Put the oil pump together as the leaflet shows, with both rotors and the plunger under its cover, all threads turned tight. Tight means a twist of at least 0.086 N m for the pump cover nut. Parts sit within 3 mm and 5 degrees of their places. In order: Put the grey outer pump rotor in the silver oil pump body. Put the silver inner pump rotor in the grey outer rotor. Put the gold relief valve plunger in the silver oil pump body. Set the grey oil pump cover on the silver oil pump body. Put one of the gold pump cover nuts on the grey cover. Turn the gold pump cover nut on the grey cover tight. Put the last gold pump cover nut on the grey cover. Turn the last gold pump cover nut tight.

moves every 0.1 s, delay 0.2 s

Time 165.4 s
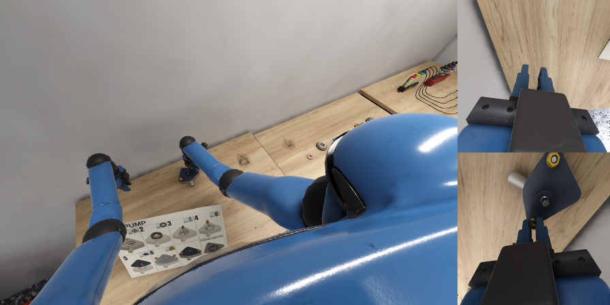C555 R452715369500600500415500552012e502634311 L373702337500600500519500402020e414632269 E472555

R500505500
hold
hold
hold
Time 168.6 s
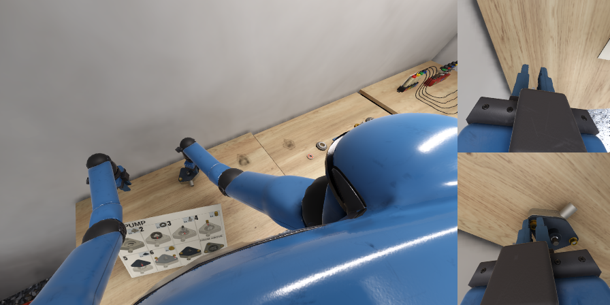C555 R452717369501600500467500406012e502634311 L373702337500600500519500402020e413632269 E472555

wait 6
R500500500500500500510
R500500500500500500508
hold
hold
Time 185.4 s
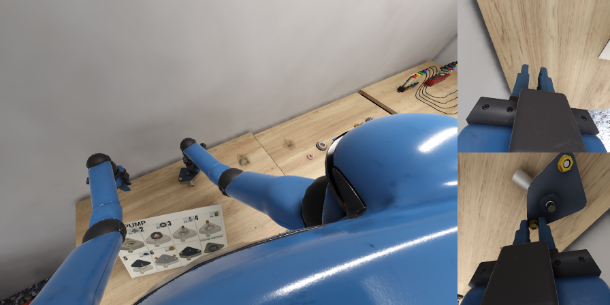C555 R452718369500600500402500520020e502634311 L373702337500600500519500402020e414632269 E472555

R500499500500490500500
hold
hold
hold
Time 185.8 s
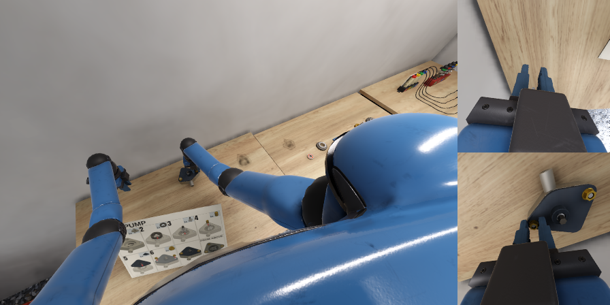C555 R452718369500600500402500482013e502634311 L373702337500600500519500402020e414632269 E472555

R500500500500506500500
R500500500500527500500
R500500500500547500500
R500500500500555500500
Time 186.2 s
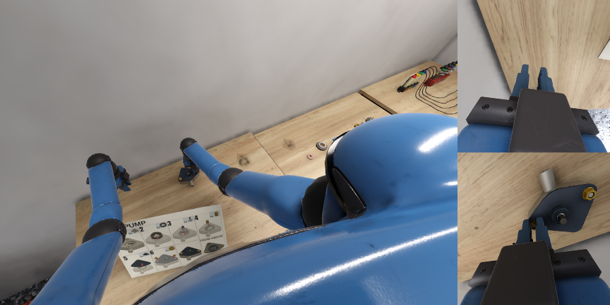C555 R452718369500600500400500491012e502634311 L373702337500600500519500402020e414632269 E472555

R500500500500557500500
R500500500500557500500
R500500500500557500500
R500500500500557500500
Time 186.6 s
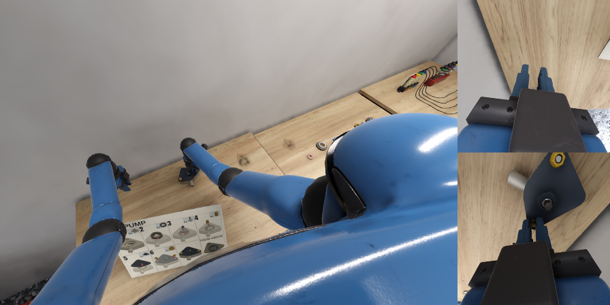C555 R452718369500600500427500568012e502634311 L373702337500600500519500402020e414632269 E472555

R500500500500557500500
R500500500500557500500
R500500500500557500500
R500500500500557500500
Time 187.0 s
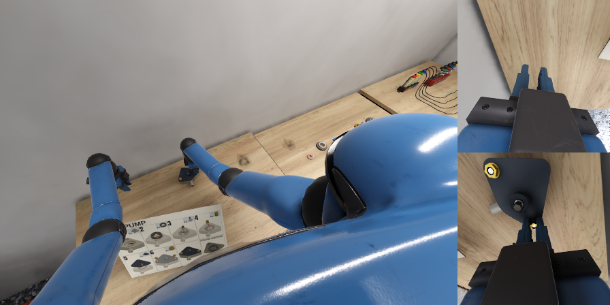C555 R452718369500600500505500600012e502634311 L373702337500600500519500402020e414632269 E472555

R500500500500557500500
R500500500500557500500
R500500500500557500500
R500500500500557500500
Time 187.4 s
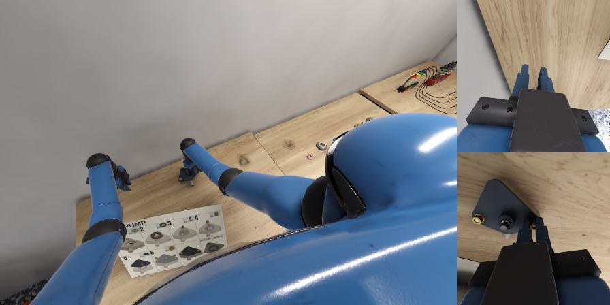C555 R452718369500600500580500560012e502634311 L373702337500600500519500402020e414632269 E472555

R500500500500557500500
R500500500500557500500
R500500500500557500500
R500500500500557500500
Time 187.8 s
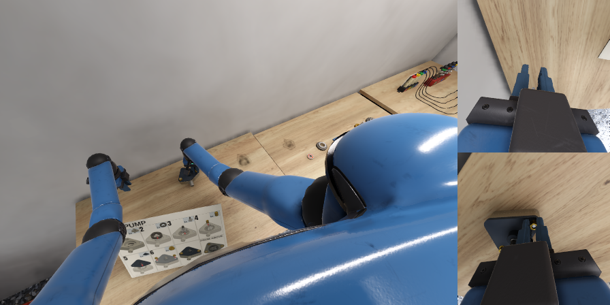C555 R452718369500600500595500467012e502634311 L373702337500600500519500402020e414632269 E472555

R500500500500557500500
R500500500500557500500
R500500500500557500500
R500500500500557500500
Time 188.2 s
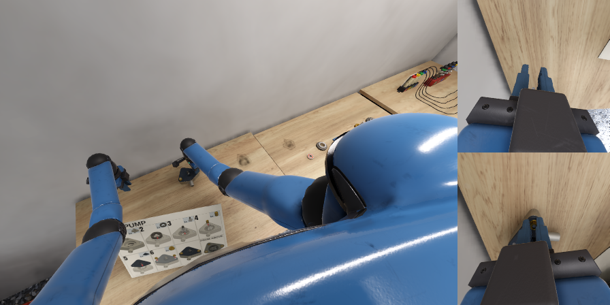C555 R452718369500600500536500407012e502634311 L373702337500600500519500402020e414632269 E472555

R500500500500551500500
R500500500500530500500
R500500500500510500500
hold
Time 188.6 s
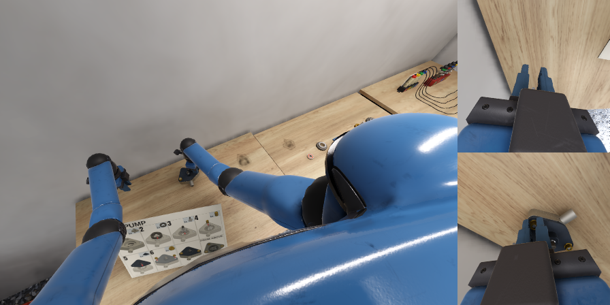C555 R452718369500600500470500405012e502633311 L373702337500600500519500402020e414632269 E472555

hold
R500500500500500500510
R500500500500500500508
hold
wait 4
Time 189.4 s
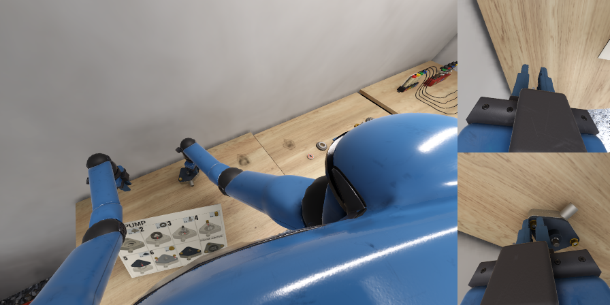C555 R452718369500600500466500406012e502633312 L373702337500600500519500402020e414632269 E472555

hold
R501499499500494500500
R501499499500473500500
R500500500500453500500
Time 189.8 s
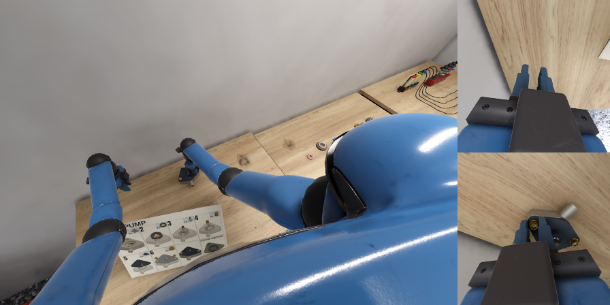C555 R452718369500600500468500405020e502634311 L373702337500600500519500402020e414632269 E472555

R500500500500445500500
R500500500500444500500
R500500500500443500500
R500499500500443500500
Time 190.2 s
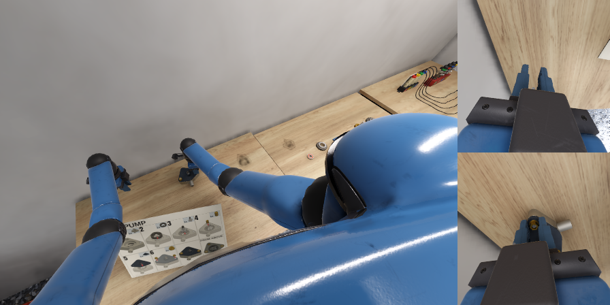C555 R452718369500600500536500407020e502634311 L373702337500600500519500402020e414632269 E472555

R500499499500443500500
R501500499500443500500
R501500500500443500500
R501500500500443500500
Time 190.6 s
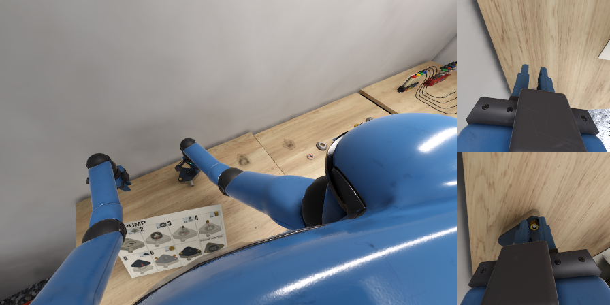C555 R452718369500600500595500467020e502634311 L373702337500600500519500402020e414632269 E472555

R500500500500443499500
R500500500500443499500
R500499500500443500500
R500499500500443500500
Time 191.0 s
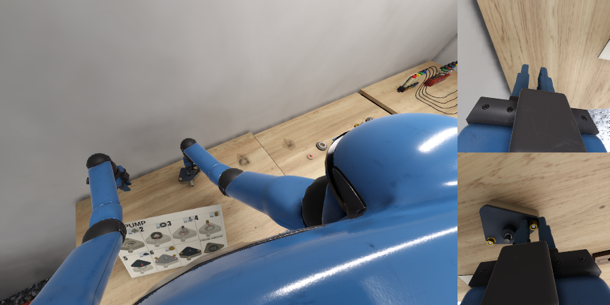C555 R452718369500600500580499560020e502634311 L373702337500600500519500402020e414632269 E472555

R500500499500443500500
R500500499500443500500
R500500500500443500500
R500499500500443500500
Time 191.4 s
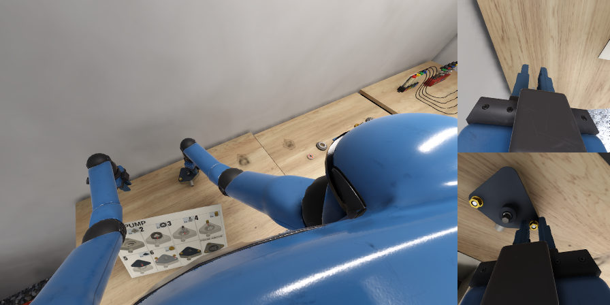C555 R452718369500600500516500599020e502634311 L373702337500600500519500402020e414632269 E472555

R500499500500443499500
R500500500500443499500
R500500500500443500500
R500499500500443500500
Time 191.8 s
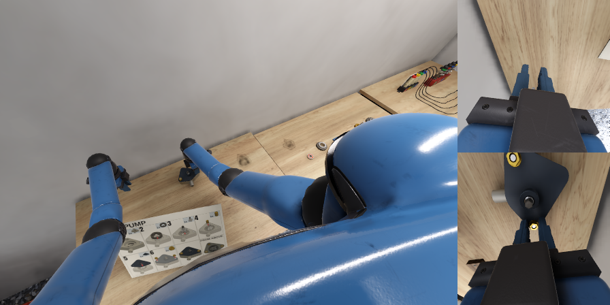C555 R452718369501600500434500575020e502633311 L373702337500600500519500402020e414632269 E472555

R500499500500443500500
R500500500500449500480
R500500500500470500500
R500499500500490500500
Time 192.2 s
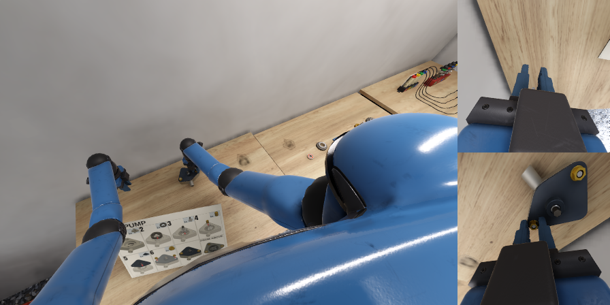C555 R452718369500600500400500499020e502634311 L373702337500600500519500402020e414632269 E472555

hold
hold
hold
R500500499500506500500
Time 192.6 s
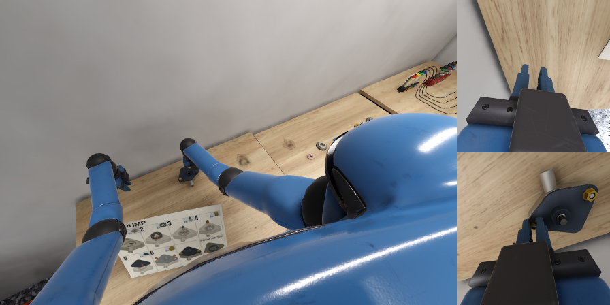C555 R452718369500600500402501482012e502634311 L373702337500600500519500402020e414632269 E472555

R500500499500527500500
R500500499500547500500
R500500500500555500500
R500500500500557500500
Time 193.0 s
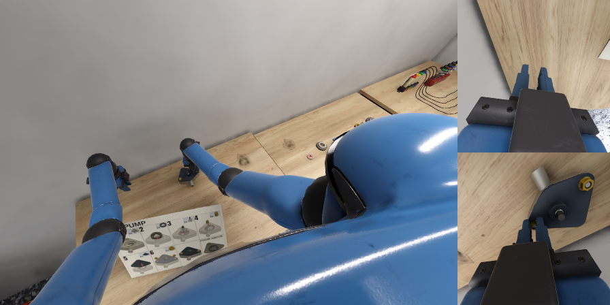C555 R452718369501600500402500520012e502633311 L373702337500600500519500402020e414632269 E472555

R500500500500557500500
R500500500500557500500
R500500500501557500500
R500500500501557500500
